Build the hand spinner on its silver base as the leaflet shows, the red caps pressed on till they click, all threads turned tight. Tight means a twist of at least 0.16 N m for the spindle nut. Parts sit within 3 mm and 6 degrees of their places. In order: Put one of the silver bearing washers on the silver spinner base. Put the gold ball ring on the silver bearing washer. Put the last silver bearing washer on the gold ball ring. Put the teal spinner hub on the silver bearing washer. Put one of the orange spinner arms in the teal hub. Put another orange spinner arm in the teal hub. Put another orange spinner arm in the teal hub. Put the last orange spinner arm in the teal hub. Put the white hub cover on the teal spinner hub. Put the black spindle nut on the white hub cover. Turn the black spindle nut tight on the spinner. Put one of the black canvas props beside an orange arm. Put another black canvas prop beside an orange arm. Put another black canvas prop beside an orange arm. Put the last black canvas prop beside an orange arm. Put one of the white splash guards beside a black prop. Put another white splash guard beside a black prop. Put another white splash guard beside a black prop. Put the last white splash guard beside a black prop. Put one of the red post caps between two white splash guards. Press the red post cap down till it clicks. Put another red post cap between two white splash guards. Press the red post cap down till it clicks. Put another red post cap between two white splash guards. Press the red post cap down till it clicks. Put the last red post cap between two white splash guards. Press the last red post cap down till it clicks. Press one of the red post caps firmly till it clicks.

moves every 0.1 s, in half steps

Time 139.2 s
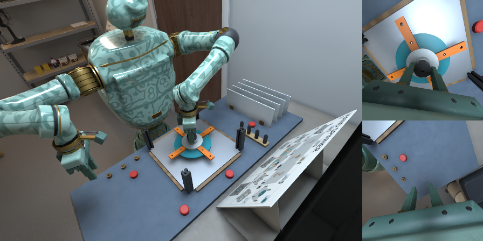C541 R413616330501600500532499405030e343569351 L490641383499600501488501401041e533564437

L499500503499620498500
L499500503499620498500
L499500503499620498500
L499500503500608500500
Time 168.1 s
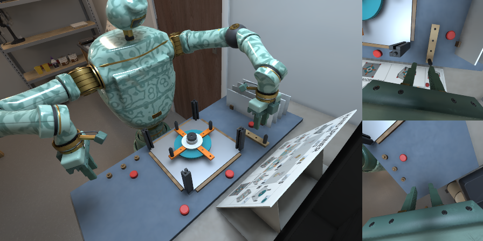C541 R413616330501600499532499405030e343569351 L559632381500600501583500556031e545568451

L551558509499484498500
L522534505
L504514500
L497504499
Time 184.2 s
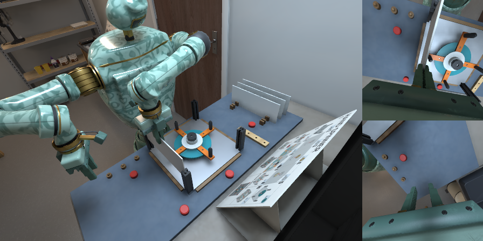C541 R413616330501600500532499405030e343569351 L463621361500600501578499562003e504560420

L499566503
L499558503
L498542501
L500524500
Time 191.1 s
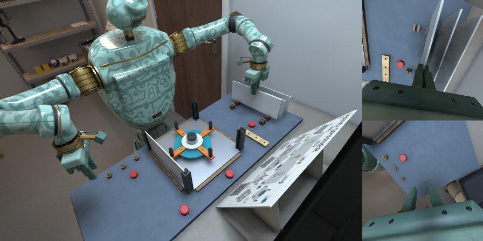C541 R413616330501600500532499405030e343569351 L567629438500600501578500562003e555566509

L462400476e493452481
L435406458
L411408441
L397430434
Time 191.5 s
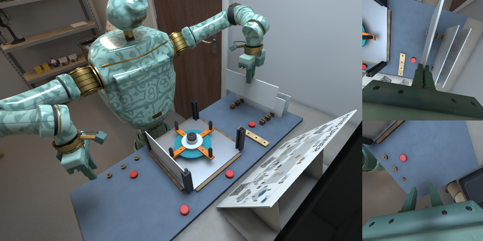C541 R413616330501600499532499405030e343569351 L555609430500600501578499562003e554556502

L394460432
L395484431
L395496431
L397500434
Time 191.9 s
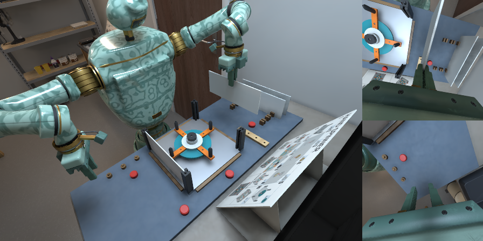C541 R413616330501600499532499405030e343569351 L533603415501600501578499562003e552550484

L404500440
L425502452
L455506471
L480508487
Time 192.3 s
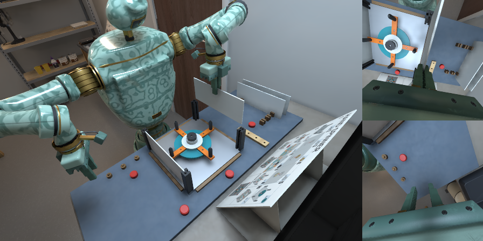C541 R413616330501600500532499405030e343569351 L517604405501600501578499562003e548548470

L494510496
L499508498
L500504500
hold
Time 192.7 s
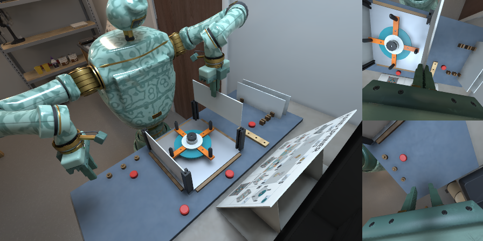C541 R413616330501600500532499405030e343569351 L517606404500600501578499562003e548549469

L501500502
hold
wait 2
L499502503
L499506503
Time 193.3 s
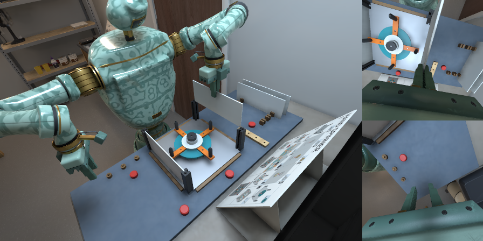C541 R413616330501600500532499405030e343569351 L517606404500600501578499562003e548550469

L500508500
L500508500
L498506501
L499504503
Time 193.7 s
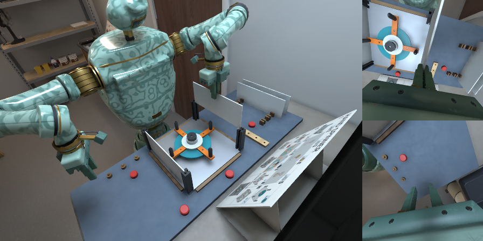C541 R413616330501600500532499405030e343569351 L517608404500600501578499562003e549551469

L501502502
L500502500498500501500
hold
hold
hold
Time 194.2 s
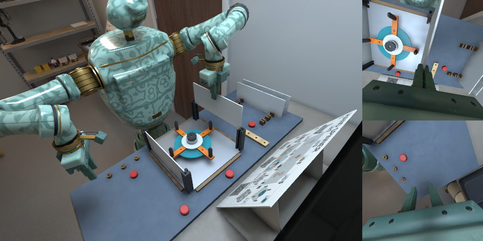C541 R413616330501600500532499405030e343569351 L517609404500600500578500562003e549551469

L499510503
L498526501
L500544500
L500558500e505522493
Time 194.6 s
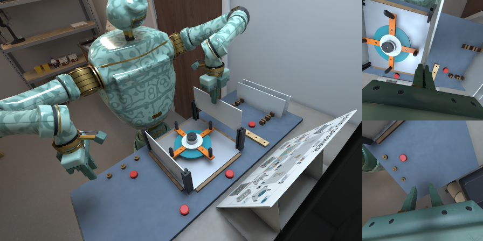C541 R413616330501600500532499405030e343569351 L517616404500600500578500562003e550554468

L499568503e505528493
L498570501
L498566501
L498558501
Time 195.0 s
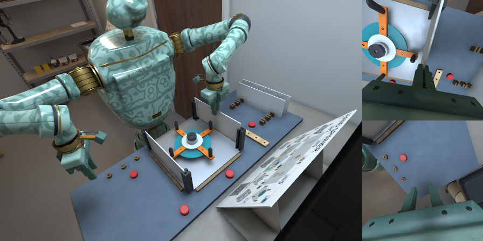C541 R413616330501600500532499405030e343569351 L517630404500600500578500562003e551561467

L500542500
L501526502
hold
L499502503
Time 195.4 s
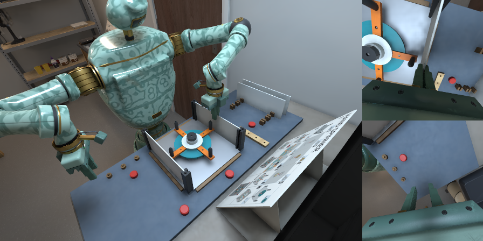C541 R413616330501600499532499405030e343569351 L517635405500600500578500562003e552565466

hold
hold
L500500500500500500510
L500500500500500500509
hold
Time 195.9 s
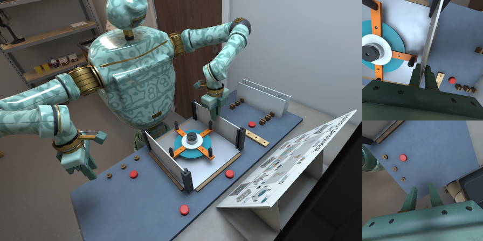C541 R413616330501600500532499405030e343569351 L517635404500600500578500562012e552565466

L498498501
L498488501
L500474500
L501462502
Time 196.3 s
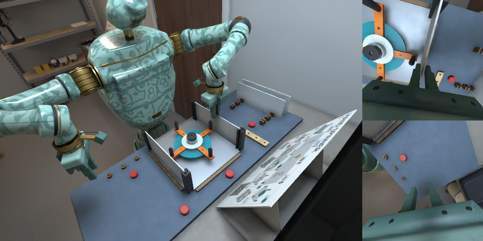C541 R413616330501600500532499405030e343569351 L517632404500600500578500562012e552563466

L502456504
L518466514
L543482530
L571496550
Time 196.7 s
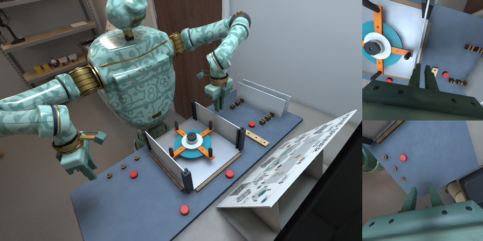C541 R413616330501600500532499405030e343569351 L523626409500600500578500562012e553560471

L593500564
L604500572
L607500575
L607498575
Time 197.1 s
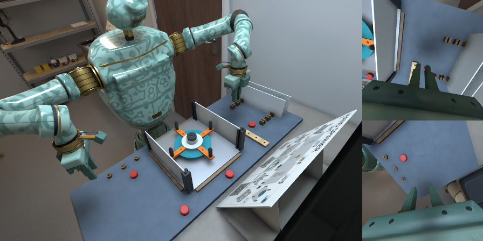C541 R413616330501600500532499405030e343569351 L544626423499600500578501562012e556562492

L607498575
L607500575
L607500575e489510565
L597502566e490506549
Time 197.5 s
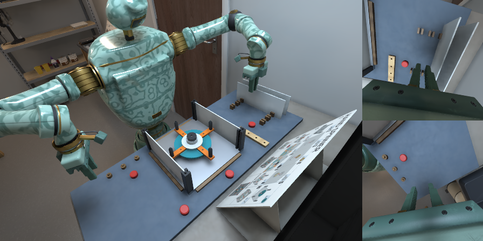C541 R413616330501600500532499405030e343569351 L566626439499600500578501562012e555565509

L576504552
L550506534
L526508516
L507508505
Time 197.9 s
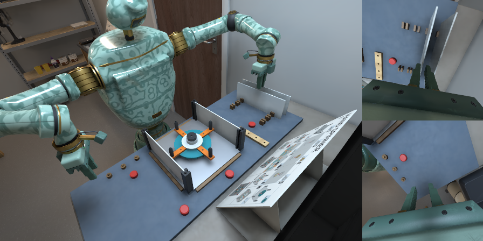C541 R413616330501600500532499405030e343569351 L575628445499600500578501562012e554567514

hold
L500502500
hold
hold
hold
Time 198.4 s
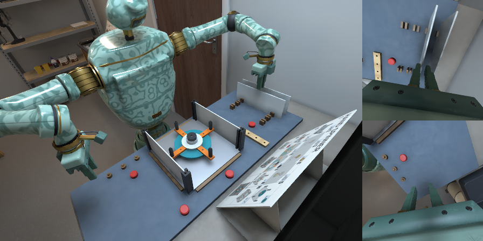C541 R413616330501600499532499405030e343569351 L575629445499600500578500562012e554567514

hold
hold
L497498499
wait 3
L499504498502500499506
